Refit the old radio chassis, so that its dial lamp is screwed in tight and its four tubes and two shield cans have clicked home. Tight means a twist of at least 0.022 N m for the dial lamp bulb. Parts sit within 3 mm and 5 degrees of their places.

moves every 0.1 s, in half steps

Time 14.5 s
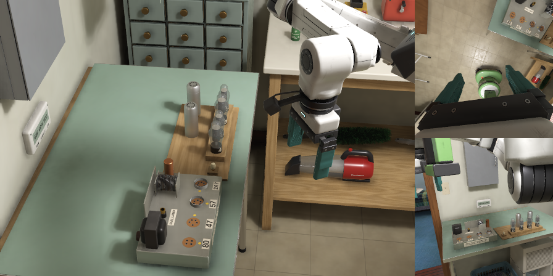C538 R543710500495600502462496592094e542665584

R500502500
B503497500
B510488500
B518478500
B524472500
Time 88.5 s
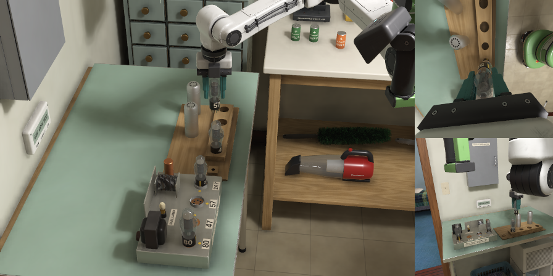C538 R499767641500600501600500501035e580689659

R482492392499522501500
R482490392500522500500
R482490392499522499500
R482492392499522499500e443496469
R482492392500522500500e441492465
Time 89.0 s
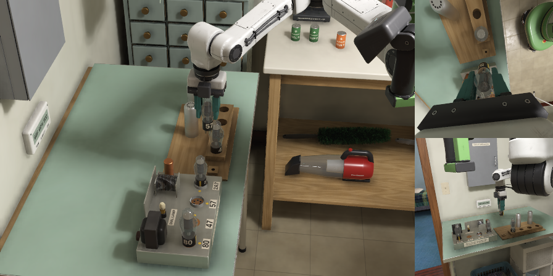C538 R493764610500600500598500479035e566689653

R481490391500522500500e439492459
R481492391500524500500e439496456
R481496394500524500500e436502451
R482506395500524500500e439506448
R485534406499528501500
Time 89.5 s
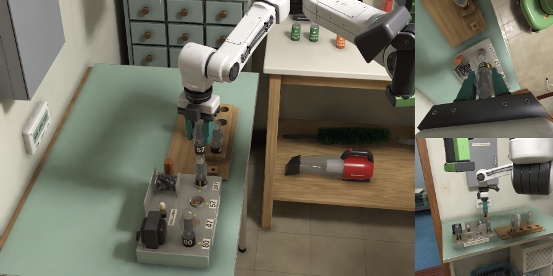C538 R488763583500600500591500459035e549688641

R487560423499530501500
R493586452500528500500
R496600476500524500500e481560477
R499590493500520500500e492552489
R500566500499514501500e497536494
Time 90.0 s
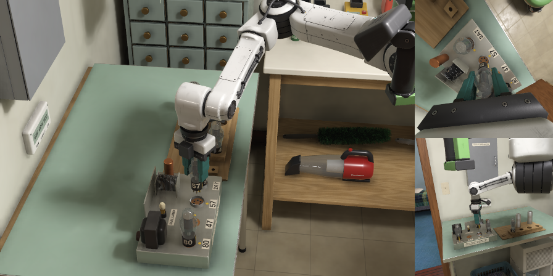C538 R486781571501600500580500440035e541701633

R501538501e501528499
Re503508500
hold
R501504501
hold
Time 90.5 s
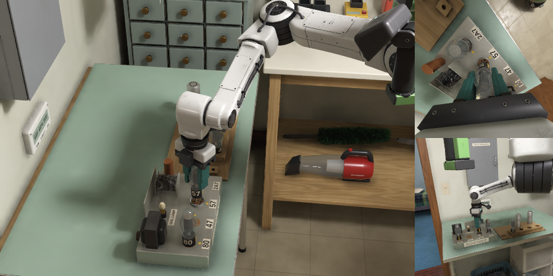C538 R486787571500600500578500437035e542705633

R500502500
R500506500500502500500
R500512500
R501514501
R501512501
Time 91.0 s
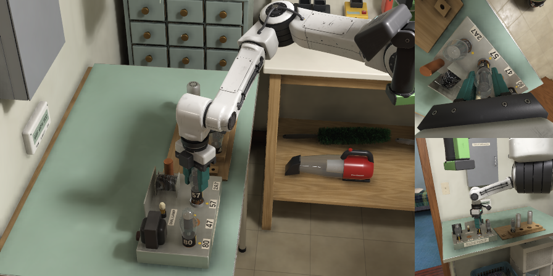C538 R486789571500600500577500436035e542706632

R500512500
R500514500
R500514500
R501512501
R500512500
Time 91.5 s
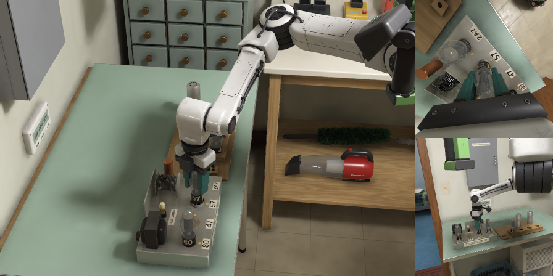C538 R486792571500600499577500436035e542708632

R500512500
R501512499
R501514499
R500514500
R500516500
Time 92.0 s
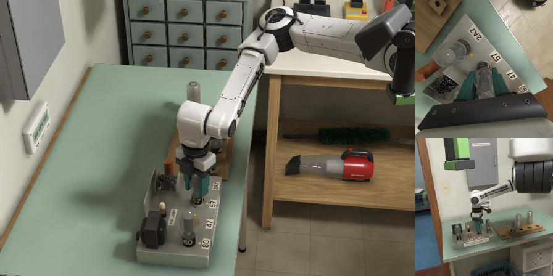C538 R486794571500600500577500436035e542709632

R500522500
R500526500
R500500500
hold
hold
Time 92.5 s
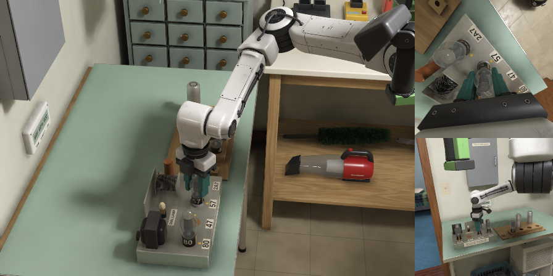C538 R486794571500600500577500436035e542710632

hold
hold
hold
hold
R500498500
hold
hold
hold
R500500500500500500500
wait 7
R500502500500500500512
hold
hold
hold
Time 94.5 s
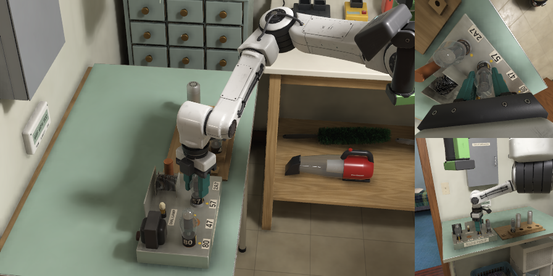C538 R486794571500600500577500436040e542710632

hold
hold
R501494499500498500500
R500470500500492500500
R500442503500484500500
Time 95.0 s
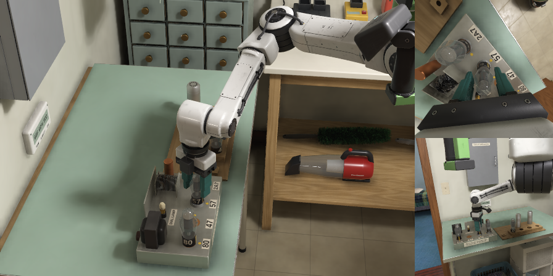C538 R486792571500600500579500438047e542708632

R504424513500474500500
R507422527500466500503e515442524
R510442554501462499500e528446535
R517468578501462499504
R521492597500466500500
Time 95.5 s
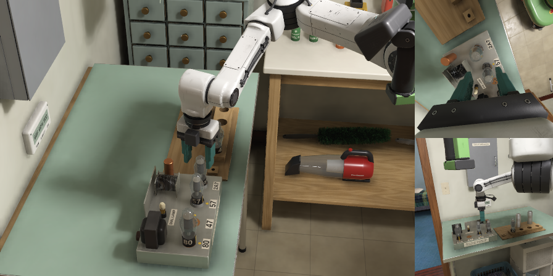C538 R488776582500600500593500463051e548696640

R522504604500466500500
R522512607500466500500e561492549
R522512607500466500504e560490545
R522510607500466500500e563490542
R522510607500466500500e560496537
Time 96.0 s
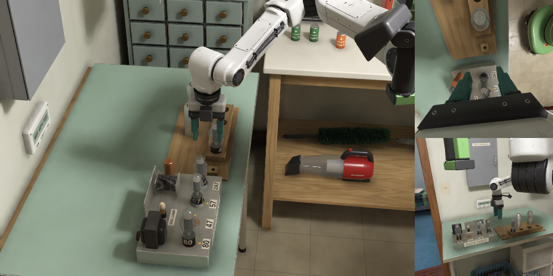C538 R494778609500600500600500493055e564694652

R522512607500466500500e559496532
R522512601500468500504e553496527
R518510582501474499500e541496519
R513506560501480499500e524498510
R506502533
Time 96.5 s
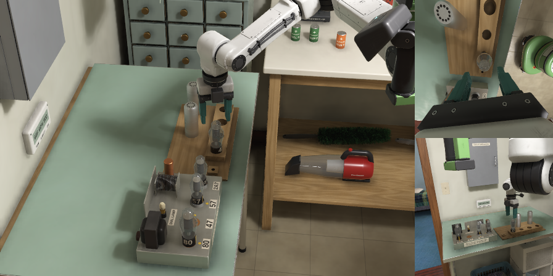C538 R499780631500600500598500518059e576694658

R503502511500496500500
hold
hold
R500524500
R500548500
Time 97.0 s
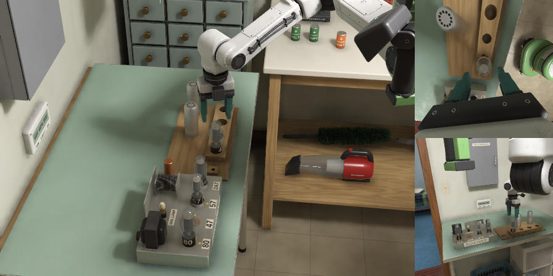C538 R500781633500600500598500520059e577695658

R501572499
R500578497e490546493
R501570499e490536493
R500552500
R500528500
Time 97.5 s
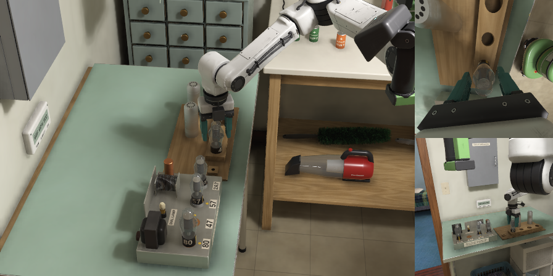C538 R500798633500600500598500520059e575705657

R500510500
hold
R500500500500500500460
R500500500500500500460
R500500500500500500460
hold
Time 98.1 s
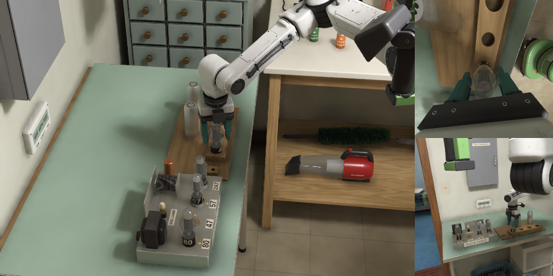C538 R500799633500600500598500520053e574706657

R500502500500500500460
R500502500500500500460
R501502499500500500490
R501502499500500500490
R500502500500500500490
R500502500
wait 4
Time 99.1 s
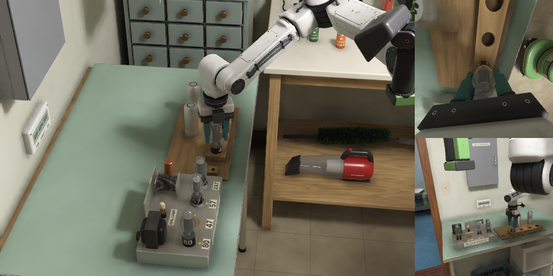C538 R500799633500600500598500520043e574706657

R500474500500498500500
R500442500500496500500
R500410500500494500500
R500396500500494500500e514432509
R497390489500492500500e510428504
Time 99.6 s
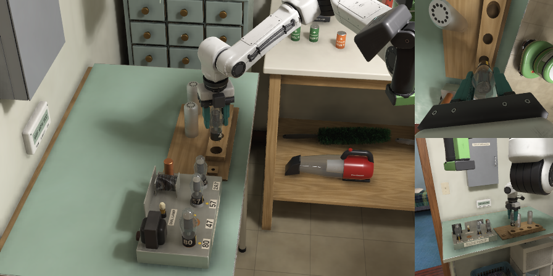C538 R500783633500600500597500523043e577696658

R495394474500490500500e500430497
R490412446499490499500e483444488
R486432422499490499500e468458481
R481458402500492500500e454474475
R480480392500492500500e443490469
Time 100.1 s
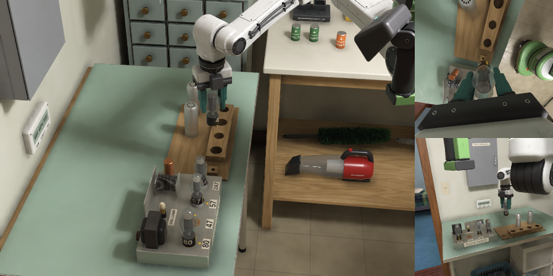C538 R497762618500600500595500531043e571682655

R480492386500492500500e433500462
R480494386500492500500e432502458
R478496388500492500500e434498455
R478496388499492501500e435498449
R480494389499492501500
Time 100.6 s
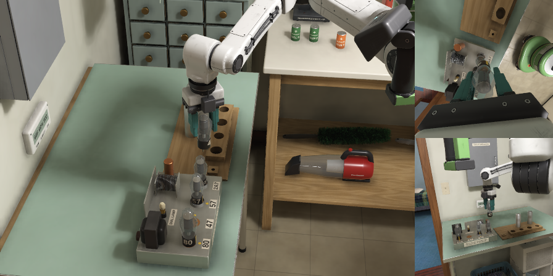C538 R491760589500600500593500538043e554682644

R481494388500492500500
R481498388500492500500e432508432
R480508389500492500500e435506426
R482532401500490500500
R483560416500490500500
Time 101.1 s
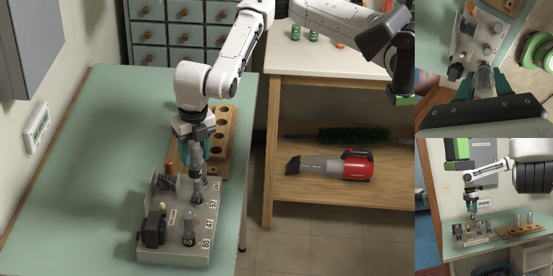C538 R485762560500600500589500545043e537685627

R490586446499490501500
R496600473499492501500e479562473
R500592492499494501500
R499570499499494501500
R500540500
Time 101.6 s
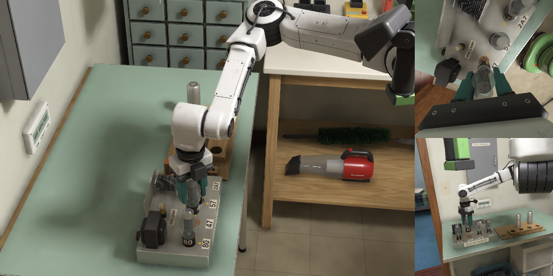C538 R484782553500600500586500551043e532699620

hold
hold
R501500501
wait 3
R500504500
R501510501
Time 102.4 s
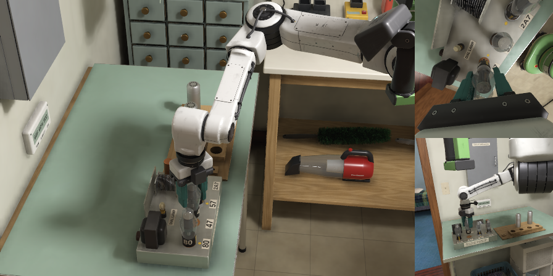C538 R484785553500600499586501552043e532700620

R501514501
R501514501
R500512500
R500512500
R500512500
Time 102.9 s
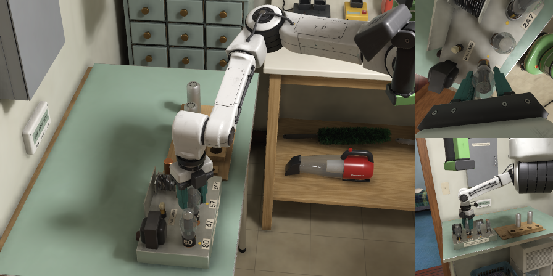C538 R484788553500600499586501552043e532702619

R503514500
R501512499e496502493
R500512500e496502493
R500512500501500499500e496502493
R501514501
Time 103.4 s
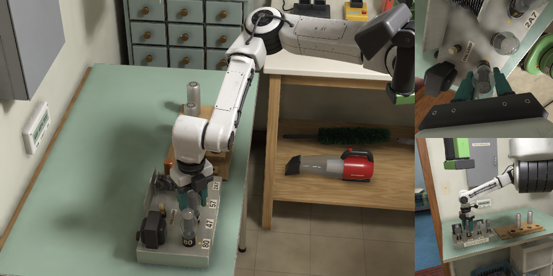C538 R484792553500600500586500552043e531703618

R501512501
R501512501
R501518501
R501522501
R501526501
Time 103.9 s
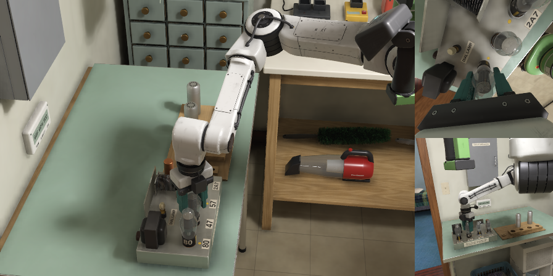C538 R484793553500600500586500552043e531704618

R500500500
hold
hold
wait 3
R501500501
R501498501
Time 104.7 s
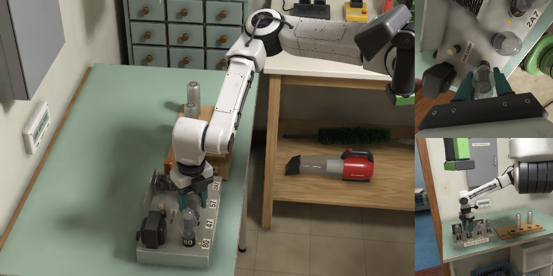C538 R484793553500600500586500552043e531704618

hold
hold
hold
R500500500
hold
hold
hold
R501500501500500500512
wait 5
R500492500500498500500
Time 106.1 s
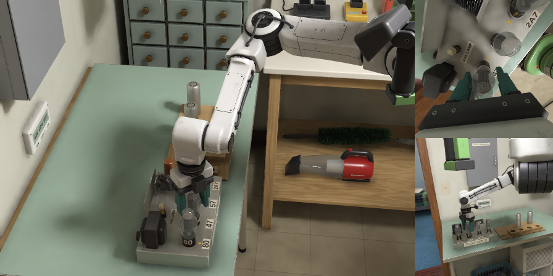C538 R484792553500600500586500552055e532704619

R500464500500494500500
R500434506501490501500
R501410518504486502500e507436519
R500412544508482506500e518428530
R498438576514480512500e529438542
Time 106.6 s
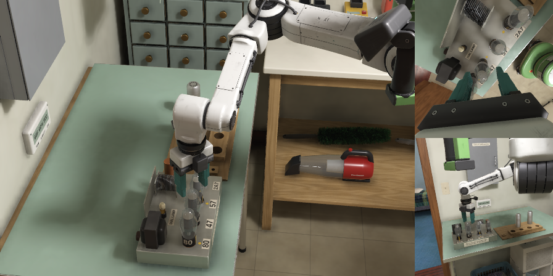C538 R484776557497600503580500560055e534693623

R499472603521480516500
R500498616522482517500
R500512619522484520503
R499516617521484522500e553488558
R498516616521484522500e554488553
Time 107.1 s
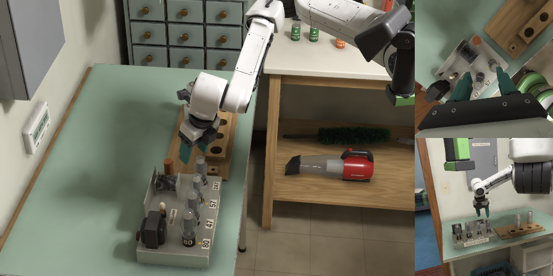C538 R484774586480596519569500572055e546686637

R498514616519484523500
R499516617519484523500
R499512617519484523500
R499514615518484524500
R499514615516484526500
